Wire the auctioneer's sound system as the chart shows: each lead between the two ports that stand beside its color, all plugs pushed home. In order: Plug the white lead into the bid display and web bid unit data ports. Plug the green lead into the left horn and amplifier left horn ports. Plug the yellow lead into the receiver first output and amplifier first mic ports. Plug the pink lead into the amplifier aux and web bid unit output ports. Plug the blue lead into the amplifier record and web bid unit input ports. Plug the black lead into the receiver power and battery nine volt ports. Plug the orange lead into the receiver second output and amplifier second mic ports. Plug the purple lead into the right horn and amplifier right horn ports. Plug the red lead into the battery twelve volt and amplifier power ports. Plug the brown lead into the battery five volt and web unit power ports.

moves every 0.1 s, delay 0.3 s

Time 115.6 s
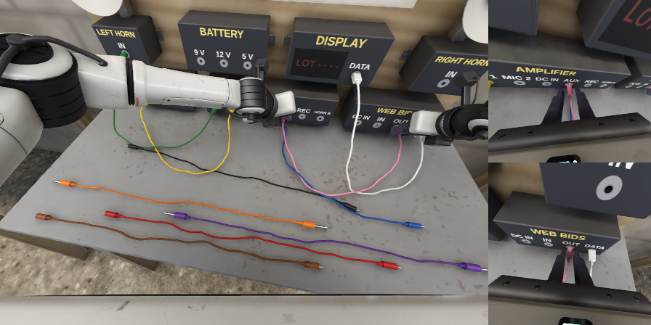C554 R615609359511576564599500483019e635532251 L531608373541570558590459485028e439534304 E500554

hold
R502500505
R502500510501500500500
R503500514
R504500516503500499500
R504500517
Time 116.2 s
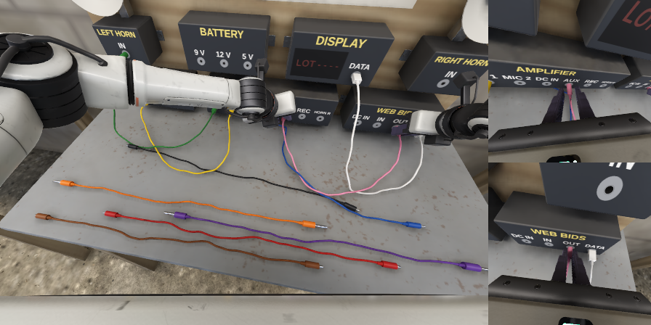C553 R615609360510577563599500484011e635532252 L531607373541570558590459485028e439535304 E500554

hold
hold
R503500509503500500500
R501500502502500500516 L501503501
R501500501
R500500502
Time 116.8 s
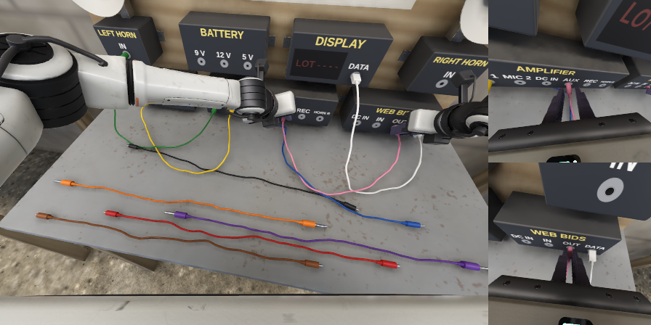C553 R615609361510577563599500484011e635532254 L531607373541570559590459485028e439535305 E500554

hold
R501500502500500500500
hold
R500499499 L500499499
R498496496 L497496496
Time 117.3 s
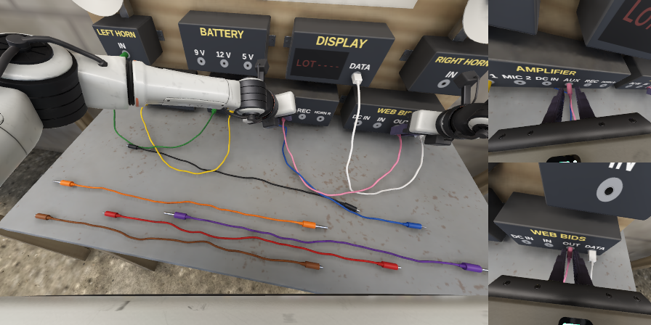C554 R615608360510576564599500484027e635532251 L531608373541570558590459485028e439535304 E500554

R497491491 L494492492
R495485484500501500503 L490486485
R493480478500503500500 L485481479500499501500
R487476476500507500500 L478478478499497501500
R481476476500511500500 L473477479499496501500
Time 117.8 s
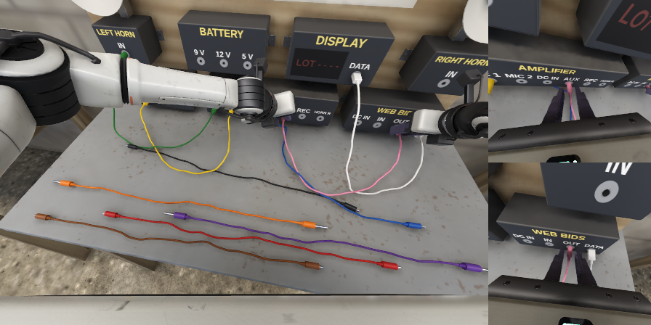C554 R615607358510577564599500483027e636532249 L530606371541570558590459485028e437533303 E500554

R476477479500515500500 L469478482499494502500
R474479481499517500500 L468479484498493503500
R473479482499518500500e491482530 L467479485498493503500
R472479482500518500500e487479535 L466479486499493503500
R473479481500518500500e482479538 L466479486499493503500
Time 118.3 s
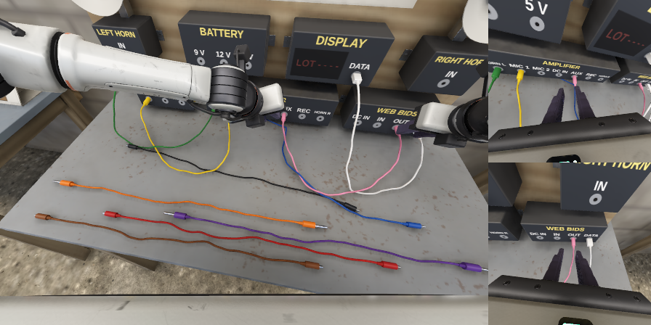C554 R606594345521576561595501468030e637532244 L517594359536571561592461491028e423524301 E500554

R473481481499518500500e480480539 L468481487498492503500
R476485484499516500500 L470486490498489504500
R478490488499514500500 L472490494498487505500e499482494
R481495492500513500500 L475494497497485506500e508485498
R482497494500512500500 L477497500497484507500e514490502
